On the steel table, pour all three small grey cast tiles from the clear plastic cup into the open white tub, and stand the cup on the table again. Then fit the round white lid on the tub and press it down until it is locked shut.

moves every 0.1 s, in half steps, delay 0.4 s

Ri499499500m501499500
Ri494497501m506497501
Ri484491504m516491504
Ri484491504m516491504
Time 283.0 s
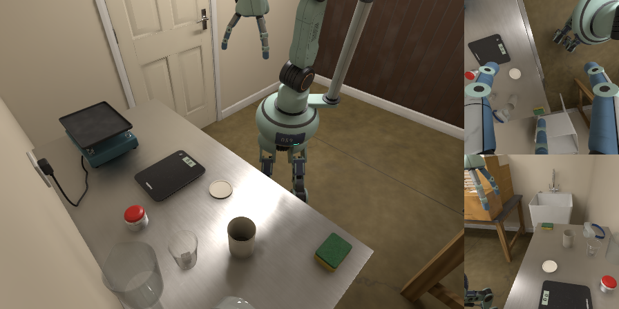C542 R513578459499600500600501496142t500418647i570541647m430541647e571547516

Ri485491502m515491502
Ri489494500m511494500
Ri491495499m509495499
Ri492495498m508495498
Ri492495498m508495498
Ri492496498m508496498
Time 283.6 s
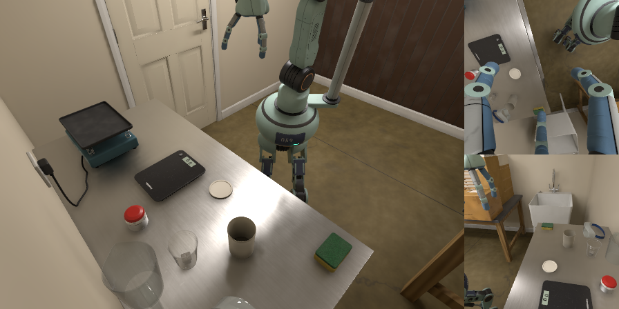C542 R513578459499600500600501496116t500418647i550529650m450529650e571547516

Ri494497498m506497498
hold
Rt500499500i499499499m501499499
hold
R494510481496502500500t500499500
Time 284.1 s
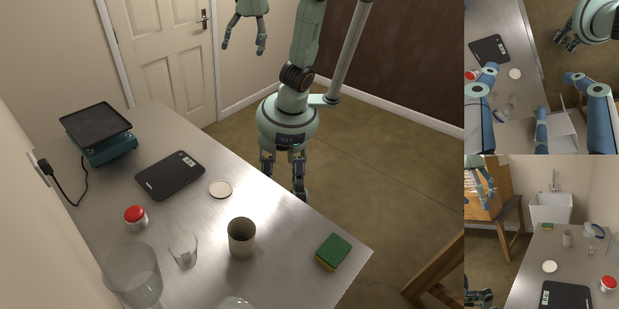C542 R513578459499600500600501496098t500418647i539523647m461523647e571547516

R485526453490504502500t500498499
R474542425483506503500t500497499
R467554404478508505500
R464558396475508506500
R464560391473508505500t500498499
R463562389473510505500
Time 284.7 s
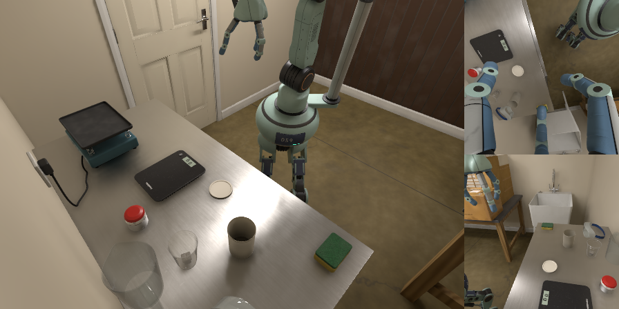C542 R510583449498600493600502494098t500415646i537522647m463522647e568547514

R464562391473510505500
R465560394473508505500
R463560393472510507500
R461560392472510507500
R464562391473510505500
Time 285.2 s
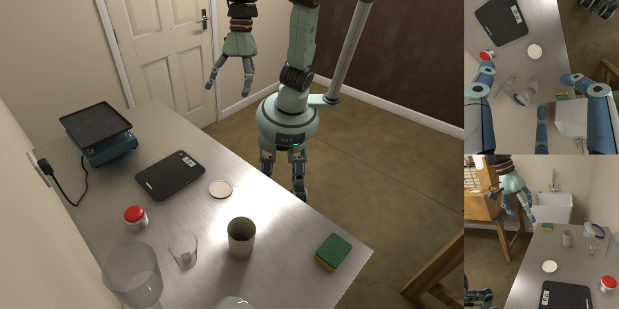C542 R500601417492595470599503484100t500412645i537522647m463522647e560551504

R465560394473508505500
R464560396474508507500
R466562397475508506500
R466566397475508506500
R466568406478508505500
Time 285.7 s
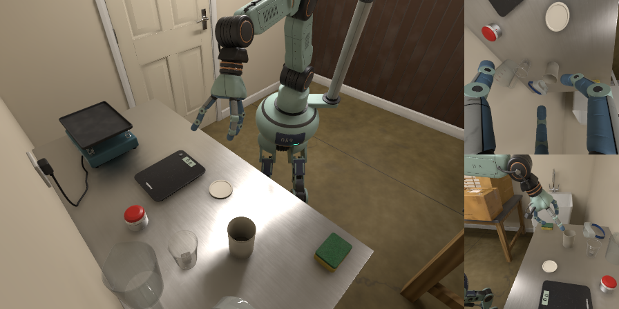C542 R491616390486586451597502477100t500412645i537522647m462522647e551558491

R470570412480508504500
R475564428485506504500
R481562442488504503500
R487550463492502503500
R492534480
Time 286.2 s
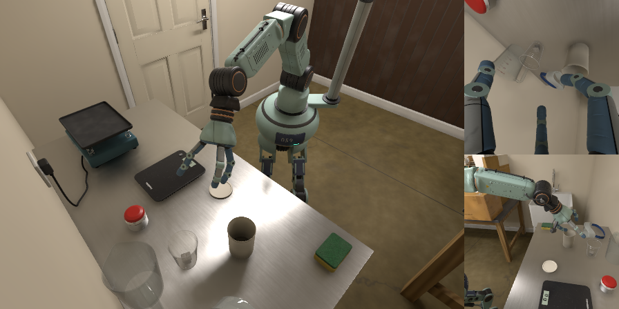C542 R483633363480575437595500470100t500412645i537522647m462522647e543571475

R495520491
R499510497
hold
hold
R494520490
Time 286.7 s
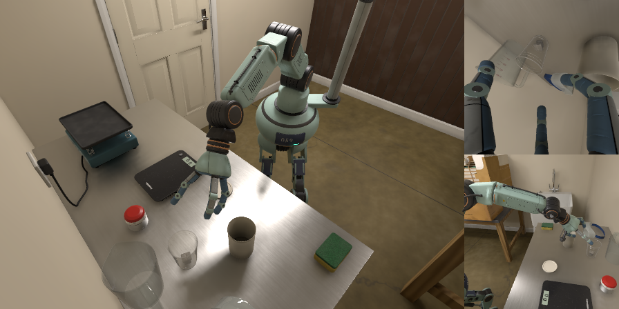C542 R480645354477571433595500468100t500412645i537522647m462522647e539579467

R487544480
R484562474
R482564469
R483562463
R482556460
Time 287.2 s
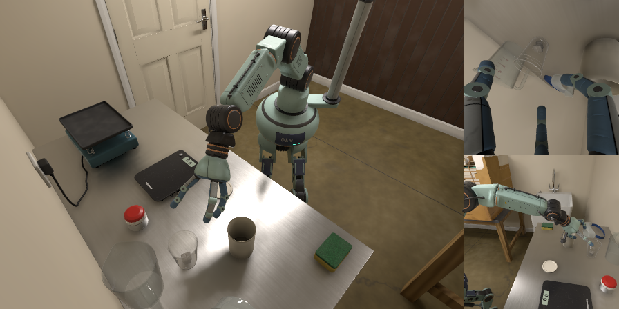C542 R478650352477571433595500468100t500412645i537522647m462522647e537583465

R481548462
R479540465
R483526476
R487514489
R493504497
